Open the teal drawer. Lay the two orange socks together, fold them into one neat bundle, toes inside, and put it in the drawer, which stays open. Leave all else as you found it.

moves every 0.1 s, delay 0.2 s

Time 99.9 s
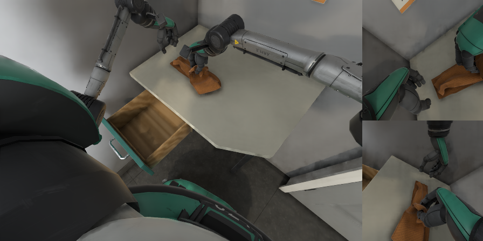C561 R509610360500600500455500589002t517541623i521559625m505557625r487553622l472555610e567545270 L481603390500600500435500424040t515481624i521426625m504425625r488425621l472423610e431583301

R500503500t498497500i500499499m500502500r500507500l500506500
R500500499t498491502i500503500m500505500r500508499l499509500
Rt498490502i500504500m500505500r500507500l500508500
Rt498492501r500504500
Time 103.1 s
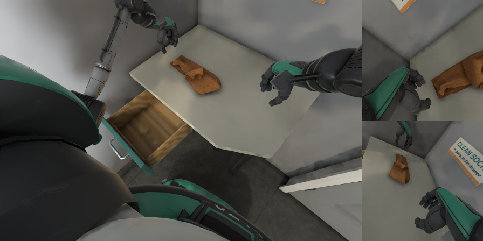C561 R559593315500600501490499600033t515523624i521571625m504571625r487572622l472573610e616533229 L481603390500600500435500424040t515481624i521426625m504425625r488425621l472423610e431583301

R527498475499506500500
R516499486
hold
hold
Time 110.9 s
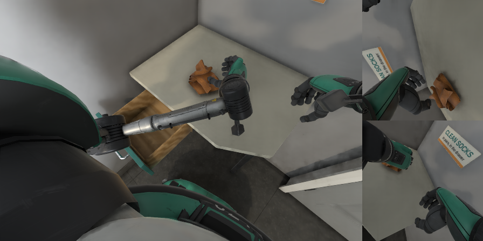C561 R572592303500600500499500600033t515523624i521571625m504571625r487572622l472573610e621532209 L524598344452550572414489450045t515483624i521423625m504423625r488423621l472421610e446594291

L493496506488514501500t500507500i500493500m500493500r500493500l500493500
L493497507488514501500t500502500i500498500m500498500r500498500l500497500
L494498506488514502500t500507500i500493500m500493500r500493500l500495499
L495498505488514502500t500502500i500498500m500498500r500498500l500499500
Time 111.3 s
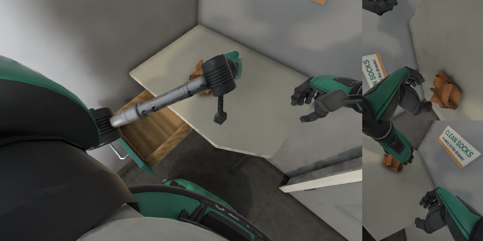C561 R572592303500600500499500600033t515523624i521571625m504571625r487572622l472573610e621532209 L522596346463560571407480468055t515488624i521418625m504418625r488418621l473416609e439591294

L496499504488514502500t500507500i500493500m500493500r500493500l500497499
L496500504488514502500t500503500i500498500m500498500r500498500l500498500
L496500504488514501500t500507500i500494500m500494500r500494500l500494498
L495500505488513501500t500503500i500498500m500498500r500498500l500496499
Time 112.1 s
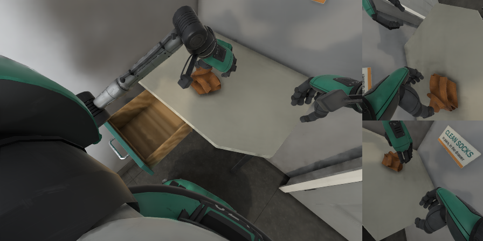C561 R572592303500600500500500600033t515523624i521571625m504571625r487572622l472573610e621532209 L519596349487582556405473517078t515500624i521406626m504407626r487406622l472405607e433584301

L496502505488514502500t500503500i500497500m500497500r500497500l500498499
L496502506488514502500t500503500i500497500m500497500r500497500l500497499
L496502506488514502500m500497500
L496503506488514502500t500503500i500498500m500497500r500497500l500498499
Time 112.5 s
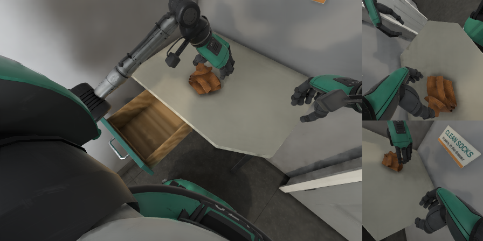C561 R572592303500600500500500600033t515523624i521571625m504571625r487572622l472573610e621532209 L517597351495590543412475540088t515504624i521402626m504402626r487401622l472402606e434581305

L497503505488514502500l500498499
L497503505488514502500t500503500i500498500m500497500r500497500l500497498
L497503506488514502500
L496503506488513502500t501502499i500497499m500497500r500497500l500497498
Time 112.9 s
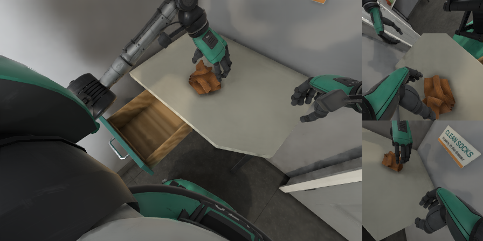C561 R572592303500600500500500600033t515523624i521571625m504571625r487572622l472573610e621532209 L516599353499596528423482561095t515509624i521398626m504399626r487398622l472400604e439577310

L497503506488514502500l499496498e515484513
L497502505489513502500t500502500i500496499m500497500r500497500e512480515
L497501505491511501500e510480514
L497502503493509501500t500501500l500498499e508485511
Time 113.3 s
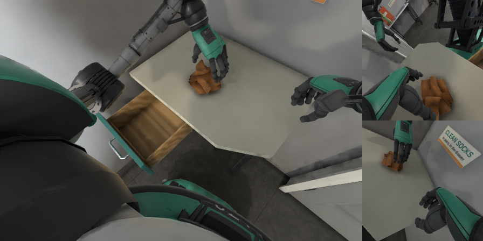C561 R572592303500600500500500600033t515523624i521571625m504571625r487572622l472573610e621532209 L515601354501599511437492577096t515510623i521396625m504395626r487395622l473399604e446573315

L499501502496505501500
hold
L500499500
hold
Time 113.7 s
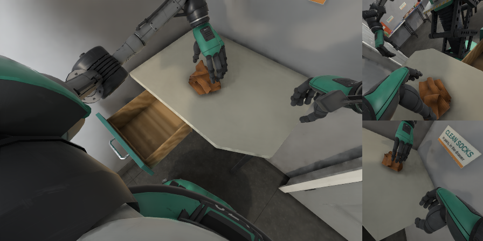C561 R572592303500600500500500600033t515523624i521571625m504571625r487572622l472573610e621532209 L514601355500600500448500585096t515512623i521394624m504393626r487393622l472396602e449567319

Lt500498501i500503501m500501500r500501500l500501500
L500500502500501500500i500504502r500505500l500503502
L499500506500502500500t500494502i500506502m500502500r500508500l500505503e502493504
L499500510500504500500t500499500i500504500m500502499r500501500l500501501e505487507
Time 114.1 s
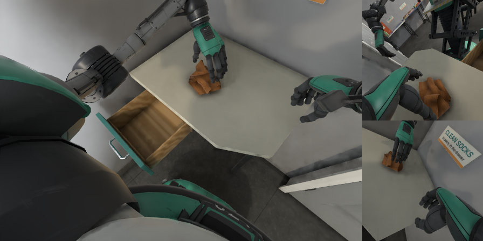C561 R572592303500600500499500600033t515523624i521571625m504571625r487572622l472573610e621532209 L514601355500600500448500585096t515512623i521395624m504394626r487393622l472396602e449567319

L498499514500506500500t500495501i500502500m500508500r500504500l500503501e507483509
L498499515500506500500t500491500i500506499m500512500r500508500l500506503e511483509
L498499516500506500500t500488500i500504498m500512500r500511500l500507503
L498499516500506500500t500490500i500504498m500512500r500511500
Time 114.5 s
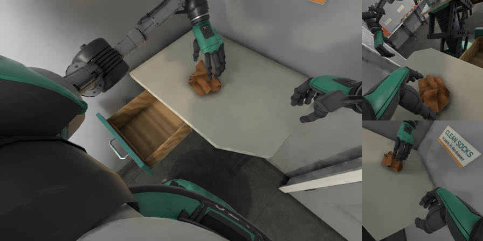C561 R572592303500600500500500600033t515523624i521571625m504571625r487572622l472573610e621532209 L514601359500600500452500588092t515507624i521404627m504398625r487398622l472400604e451562322

L498500516501507500500t499489500i500507499m500512500r500511500l501508503
L499501516501507500500t499488500i500512500m500512500r500511500l500511502
L499501515501507500500t500490500i500512500m500512500r500512500l500515501
L499505511500505500500t500491500i500512500m500507500r500511500l500511500
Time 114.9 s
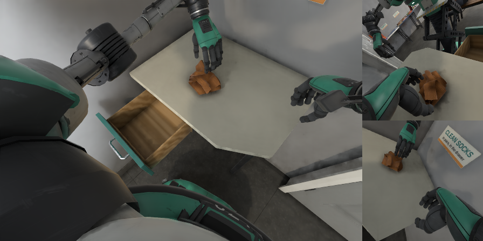C561 R572592303500600500500500600033t515523624i521571625m504571625r487572622l472573610e621532209 L513601365500600500460500592066t515493625i521410625m504414625r487413622l472408608e458557324

L499512507t500492500i500505500m500505500r500505500l500503499
L499516504t500498500i500505500m500504500r500503500l500504500
L499514502t500497500i500503500l500503500
L500509501t500497499i500503500r500506500l500507500
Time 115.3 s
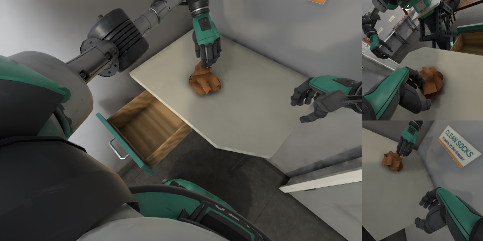C561 R572592303500600500500500600033t515523624i521571625m504571625r487572622l472573610e621532209 L512604370500600499467501594041t515481625i521425625m504425625r487426622l472423609e466551325

L500505500t500498500r500501500l500501500
hold
Lm500501500r500501500l500501500
Lt500499500i500502500r500504500l500504500
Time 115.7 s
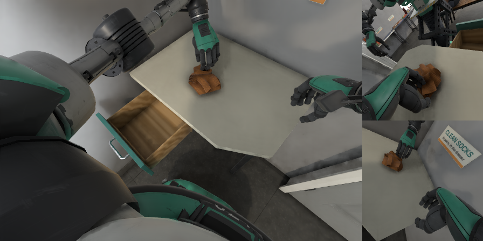C561 R572592303500600500499500600033t515523624i521571625m504571625r487572622l472573610e621532209 L512608371500600499467501594034t515478624i521428625m504428625r487430622l472428609e468551324

Lt501494499i500503500m500502500r500505500l500505500
Lt500496500m500503500r500501500l500501500
Lt500497500m500501500r500503500l500503500
Lt500493498i500504499m500503499r500503500l500503500
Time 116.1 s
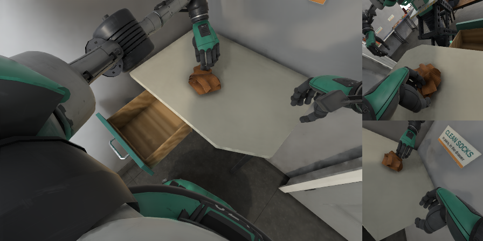C561 R572592303500600500499500600033t515523624i521571625m504571625r487572622l472573610e621532209 L512608370500600500467500594032t515476624i521430625m504430625r487432622l472430609e468552324

Lt500498500i500501500m500501500r500502500l500502500
Lt500495499i500503500m500502500r500502500l500502500
Lt500499501i500503501m500504501
Lt500502500i500502500m500502500
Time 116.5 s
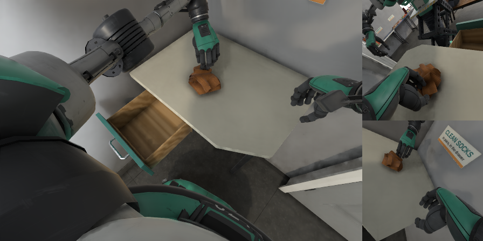C561 R572592303500600500500500600033t515523624i521571625m504571625r487572622l472573610e621532209 L512608370500600500467500594022t515470623i521433625m504433625r487435622l472433609e468552324

Lt500497499i500502499m500501499r500503500l501503500
Lt500501501i500501500m500501500r500501500l501501500
Lt500496500i500503500m500502500r500504500l500504500
Lt501492498i500506499m500504499
Lt499500500i500501500m500501500r500501500l500501500
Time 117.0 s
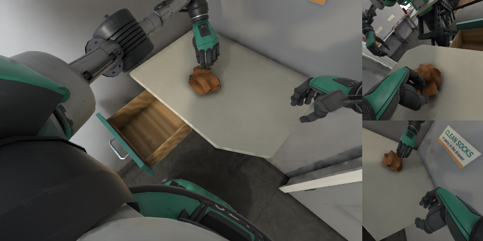C561 R572592303500600500500500600033t515523624i521571625m504571625r487572622l472573610e621532209 L512608370500600500467500594018t515469624i521436625m504435625r487438622l473436609e468552324

Lt499499501i500503501m500504501r500501500l500501500
Lt500501500i500499500m500499500r500502500l500502500
Lt500500501i500502500m500502500r500501500l500501500
Lt500498499i500503499m500502499r500504500l500503500
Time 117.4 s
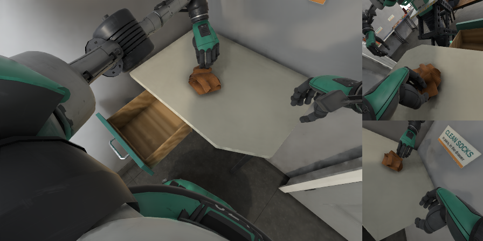C561 R572592303500600500500500600033t515523624i521571625m504571625r487572622l472573610e621532209 L512608370500600500467500594013t515466624i521439625m504438625r487440622l472438609e468552324

Lt501493498i500505499m500503499r500504500l500504500
Lt500496500i500504500m500504500r500506500l500505500
Lm500504501r500506499l500506500
Li500503501r500506499l500506500
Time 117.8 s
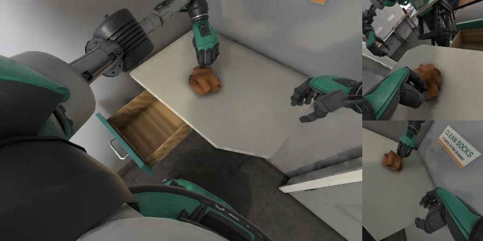C561 R572592303500600500500500600033t515523624i521571625m504571625r487572622l472573610e621532209 L512608370500600500467500594004t516462623i521444624m504441624r487445622l472443609e468552324

Lt500497500i500504500m500505500r500505500l501506500
Lt500496500i500505500m500505500r500503500
L501497498t500496500i500505499m500506500
L501492496t500496501i500506499m500505500
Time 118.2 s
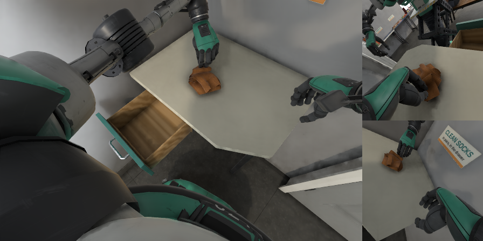C561 R572592303500600500499500600033t515523624i521571625m504571625r487572622l472573610e621532209 L512608370500600500467500594000t515460624i521447626m504447625r487452622l472450610e468552324

L501487491t500495500m500504500
L501483487t500493500
L501486488t501493497m501503498
L501492494500501500500t501486495i499509497m501505498
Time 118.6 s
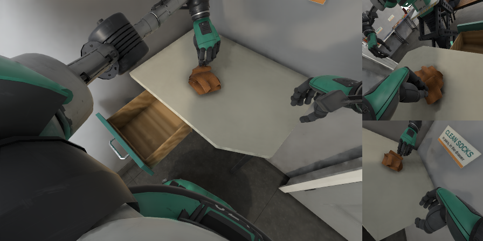C561 R572592303500600500499500600033t515523624i521571625m504571625r487572622l472573610e621532209 L513605368500600500467500594000t515459626i521449626m504452626r487453621l473451609e465553324

Lt502481493i498512495m501506497
Lt500499499i499501499m500497499r500496500l500496500
Lm500497499
Lt501498499
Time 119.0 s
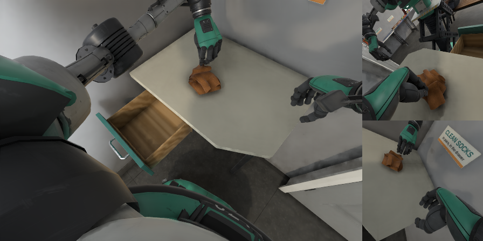C561 R572592303500600500500500600033t515523624i521571625m504571625r487572622l472573610e621532209 L513602366500600500467500595000t515457625i521449626m504452626r487453621l473451609e461555324

Lt502487495i500508497m500503499
Lt502484494i499510497
Lt502486495i499509497
Lt501491497i499507497m500502499
Lt501494498i500505498m500501499
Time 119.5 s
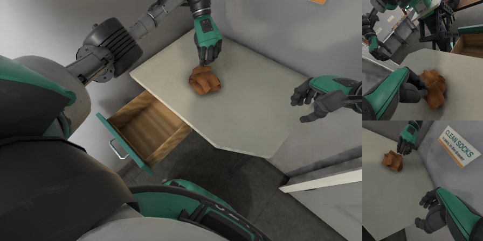C561 R572592303500600500500500600033t515523624i521571625m504571625r487572622l472573610e621532209 L513602366500600500467500595000t515456624i522448626m504450625r487449621l473447609e461555324

Lt501492497i499506498
Lt502490497i499507498m500502499
hold
Lt501493497i499506497
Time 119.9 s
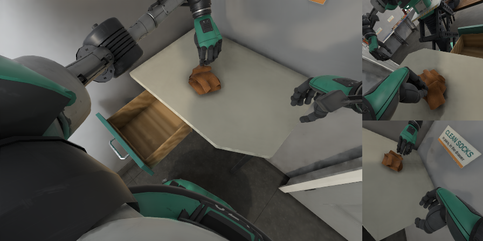C561 R572592303500600500499500600033t515523624i521571625m504571625r487572622l472573610e621532209 L513602366500600500467500595000t514456624i522448626m504450625r487449621l473447609e461555324

Lt501496499i500504499m500501500
hold
Lt502494498i500503499
Lt501496499i499502499m501500500
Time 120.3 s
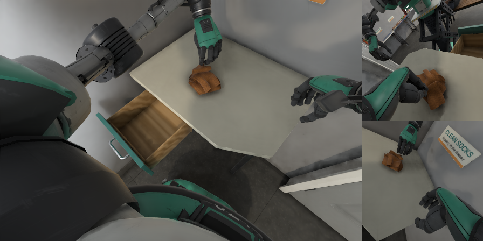C561 R572592303500600500499500600033t515523624i521571625m504571625r487572622l472573610e621532209 L513602366500600500467500595000t514458625i521449626m504450625r487449621l473447609e461555324

hold
Lt501495498i499503499
Li500502499
Lm500501499
Lt502492498i500503499
Lt502491497
hold
hold
Lt502491497i499504498m500502499
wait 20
L500500500500495500500
L499500500500490500500t502493498i500501500m500501500
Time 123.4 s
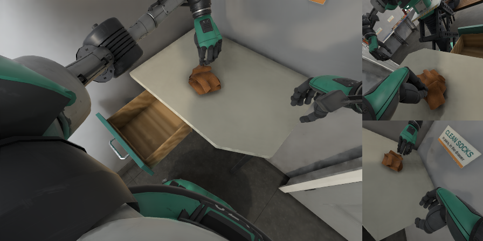C561 R572592303500600500500500600033t515523624i521571625m504571625r487572622l472573610e621532209 L513602366500600500467500595000t514458624i521450625m504450625r487449621l473447609e461555324

L499500501500485500500t502496499m500499500r500499500l500498500
L499500501500483500500t501499499i500498500m500498500r500498500
L499500501500481500500t501506500i500493500m500493500r500493500l500495500
L499501500500480499500t501502500i500496501m500497500r500498500l500498500
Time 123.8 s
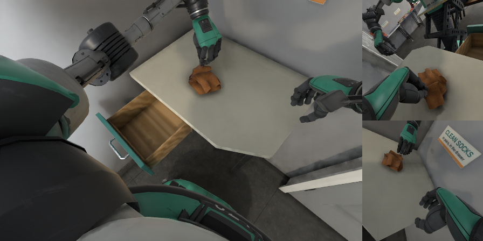C561 R572592303500600500499500600033t515523624i521571625m504571625r487572622l472573610e621532209 L513602366500600500454500589000t514457624i521448626m504450625r487448621l473446609e458557324

L499501500500480499500t501506500i500494499m500494500r500495500l500494500
L499501501500481500500t500502500i500499499m500498500r500499500l500497500e480507496
L499500501499481500500t500505500i500496499m500495500r500495500l500495500
L499500501499481500500t500502500i500498500m500498500r500498500l500498500
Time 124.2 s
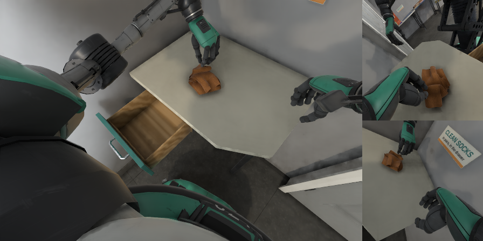C561 R572592303500600500499500600033t515523624i521571625m504571625r487572622l472573610e621532209 L513602367500600500434500575002t515461624i521444627m504445625r487444621l473443609e450562322

L499501501500481499500t500504500i500496500m500497500r500496500l500497500
L499501501501481500500m500498500
L499501500500481500500t500503500i500497500m500497500r500497500l500497500
L499500501500481500500t500502500i500498500
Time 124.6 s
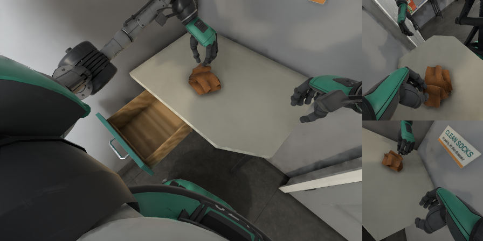C561 R572592303500600500499500600033t515523624i521571625m504571625r487572622l472573610e621532209 L512603367500600500414500552011t515466624i521440625m504440625r487439621l473438609e443564320

L499500501500481499500t500502500i500498500m500498500r500498500l500497500
L500501501500481499500t500503500i500498500m500498500r500498500
L499501500500481500500i500498500m500498500r500498500l500498500
L499501500500481500500t501502500i500498500m500497500r500498500l500498500
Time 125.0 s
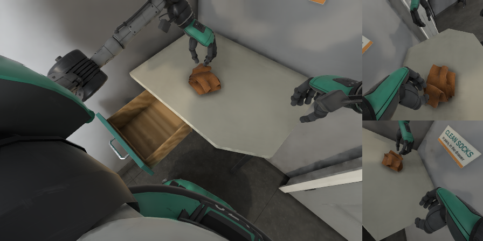C561 R572592303500600500500500600033t515523624i521571625m504571625r487572622l472573610e621532209 L512603368500600500404500527017t514469624i521437625m504437625r487437621l473434609e436567317

L499500501500480500500t501502500i500498500r500498500
L500501500500481500500t500502500i500497500m500497500r500497500l500498500
L500501501500481500500t500502500l500498500
L500501500500481500500t500502500i500498500m500498500r500498500l500497500
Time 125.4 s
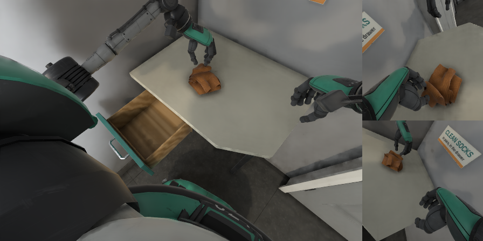C561 R572592303500600500500500600033t515523624i521571625m504571625r487572622l472573610e621532209 L512603368500600500400500499023t515472624i521435625m504434625r487434621l473432609e430569314

L499501501500481500500t500502500
L499503501500483500500i500499500
L499510501500488500500e493501496
L499517502500493500500
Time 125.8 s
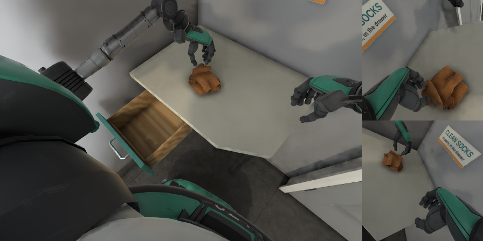C561 R572592303500600500500500600033t515523624i521571625m504571625r487572622l472573610e621532209 L512604369500600500404500473027t515474624i521432625m504432625r487432621l472429609e425569311

L497520504500496500500
L496518505500497500500
L494514507501496500500
L492512509501496500500
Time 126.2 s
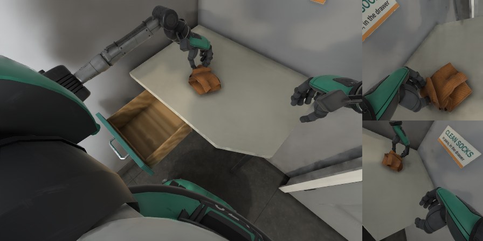C561 R572592303500600500499500600033t515523624i521571625m504571625r487572622l472573610e621532209 L511610370500600499407500463028t515475624i521432625m504432625r487432621l472429609e424570310

L491510510500494500500
L491508511500493500500
L490506511500492500500
L489505511500492500500
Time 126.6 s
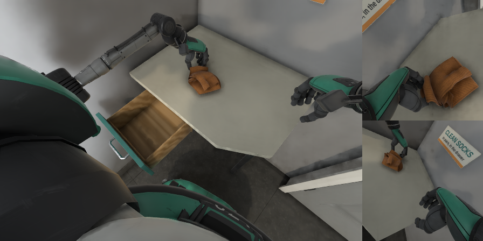C561 R572592303500600500499500600033t515523624i521571625m504571625r487572622l472573610e621532209 L508615373500600500410500457028t515475624i521432625m504432625r487432621l472429609e423571309

L490503510500493500500
L492501508500495500500
L495501505
hold
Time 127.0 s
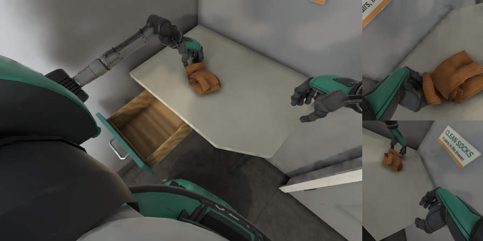C561 R572592303500600500500500600033t515523624i521571625m504571625r487572622l472573610e621532209 L504617378500600500415500448028t515474624i521432625m504432625r487432621l472429609e422572308

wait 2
Li500501500
Lt500499500r500505500l500505500
Lt500493499i500504499m500502500r500506500l500506500
Lt501486497i500507498m500503499
Lt501484496i500508498m500504499l500503500
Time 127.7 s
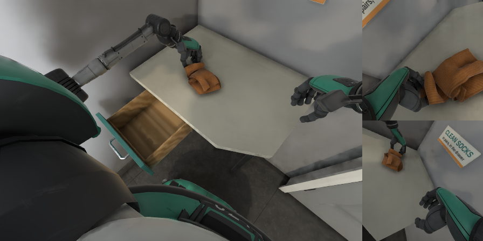C561 R572592303500600500500500600033t515523624i521571625m504571625r487572622l472573610e621532209 L503617379500600500415500447027t515474624i521432625m504432625r487433622l472430609e422571308

Lt501488496i500507498m500504499r500502500l500502500
Lt500493498m500504499r500502500l500502500
Li500504500r500503500l500503500
Lm500502500
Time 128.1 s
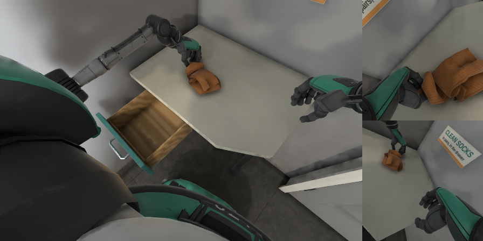C561 R572592303500600500499500600033t515523624i521571625m504571625r487572622l472573610e621532209 L503617378500600500415500447008t516460621i521440624m504435624r487437621l472435609e422571308

Lt500496499i500504499m500502500r500502500l500502500
Lt501494498i500505498m500503500r500502500l500502500
L500497500r500502500
L499494500i499505499l500502500
L498488500503499502500m500502500r500501500
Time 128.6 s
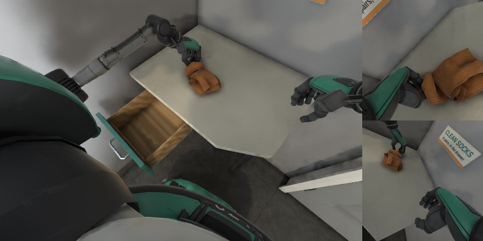C561 R572592303500600500499500600033t515523624i521571625m504571625r487572622l472573610e621532209 L503617378500600500415500447002t516458621i521442624m504440624r487441622l472439609e422571308

L497483499506498504500t500494498i499506499r500501500
L497478499509498506500t500493498r500502500l500501500
L497476499510498507500t501492498i500507498m500502500l500502500
L498481499508498506500
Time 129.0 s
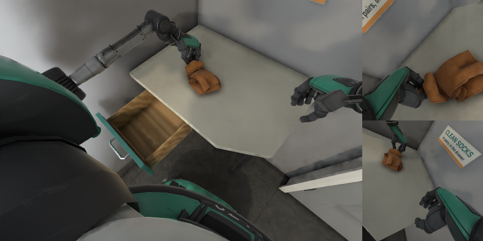C561 R572592303500600500499500600033t515523624i521571625m504571625r487572622l472573610e621532209 L502613378498600503416500446001t516458621i520442624m504442624r487443622l472441609e421570308

Lt501491497i500508498m500503499r500501500
L499498500r500502500l500501500
Lm500503499l500501500
Lt501490496i499509497l501502500
